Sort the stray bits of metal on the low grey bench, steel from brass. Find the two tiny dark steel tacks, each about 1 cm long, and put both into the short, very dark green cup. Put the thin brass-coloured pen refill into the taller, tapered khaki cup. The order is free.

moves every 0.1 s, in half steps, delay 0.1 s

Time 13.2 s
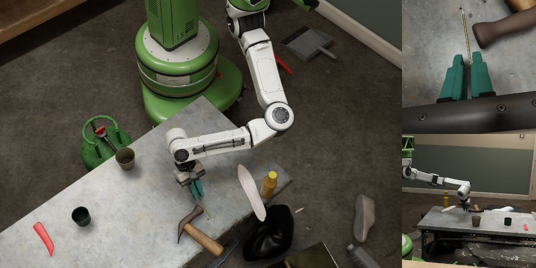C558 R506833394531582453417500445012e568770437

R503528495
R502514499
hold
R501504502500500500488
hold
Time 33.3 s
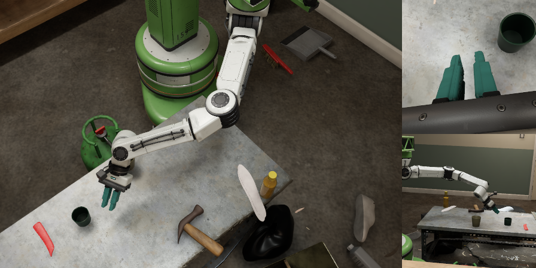C558 R433820379474572435406498535018e525749432

R615504496508468498500e566488491
R615502496506466498500e563486494
R616502498506466498500e565484496
R616504498506468500500
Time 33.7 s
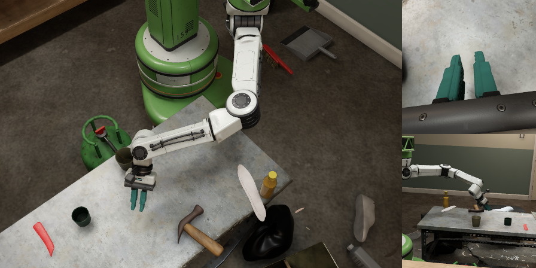C558 R457820378490575434401497512018e540747430

R613502497508468500500
R613502497508466498500
R614502499506468498500
R614502499506470498500e565490508
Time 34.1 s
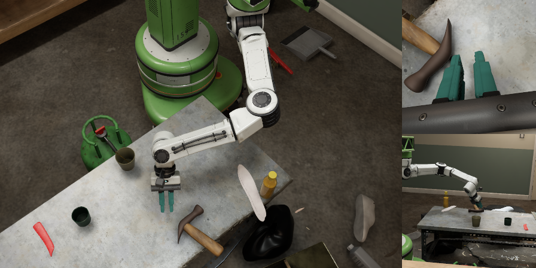C558 R485821378508578438401498485018e558745431

R612502497506472498500e564492513
R605506497506474498500e560496512
R599514499506474498500e551500512
R573518500504480499500
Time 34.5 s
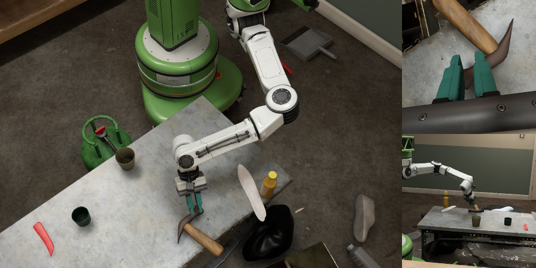C558 R506822377519580443406499467018e569744433

R544520500502488499500
R521512500500494500500
hold
hold
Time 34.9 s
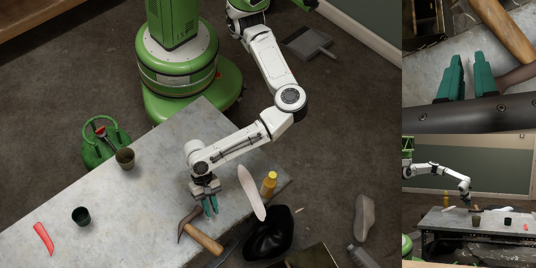C558 R518825377525581447410500457018e575745435

hold
R504516493500500500494
R509532487
R511544487
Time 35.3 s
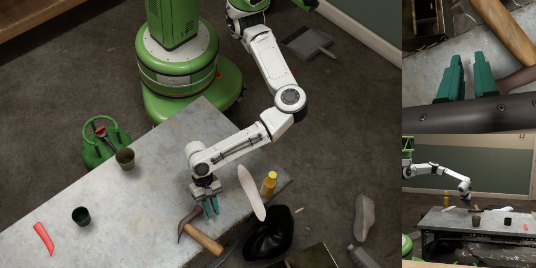C558 R519829376525581447410500457018e574747435

R509544489
R506536492
R503524495
R501512498
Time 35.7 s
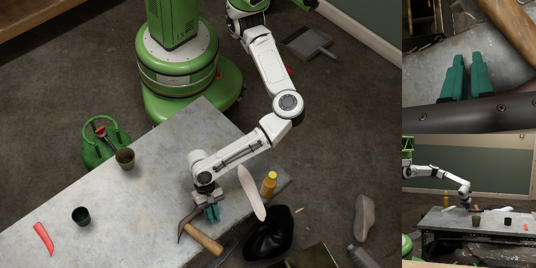C558 R520836374525581447410500457012e574752435

hold
hold
R500502500500500500494
hold
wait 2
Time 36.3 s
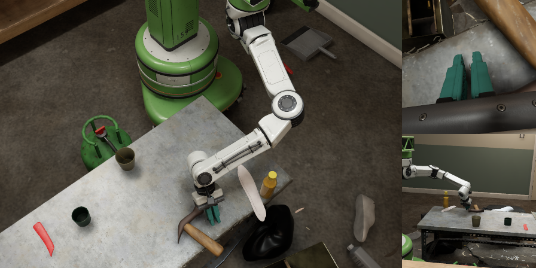C558 R520837374525581447410500457012e574753435

hold
hold
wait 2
R498480501
R494456502e504470499
